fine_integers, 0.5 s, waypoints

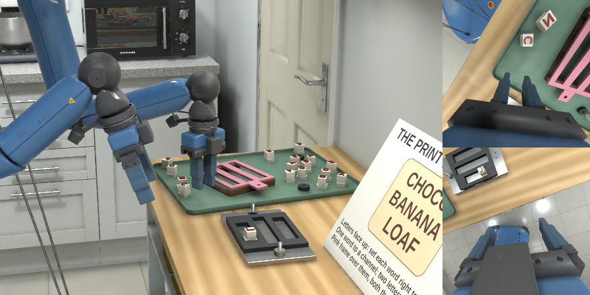R 404 -159 176, 34 6 -94, 17 -99 0, 94. L 462 175 62, 0 -1 -100, 63 78 0, 28. Base. Camera 689 -1404 661, -11 95 -31, 99 12 0
40444,-15868,17619,-30551,-2659,-5376,9400,46197,17522,6217,10518,29570,-88,2785,0,0,0

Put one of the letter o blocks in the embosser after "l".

40429,-15855,17628,-30561,-2656,-5381,9400,35796,34372,5973,3481,31213,-14,2785,-11,-4,0
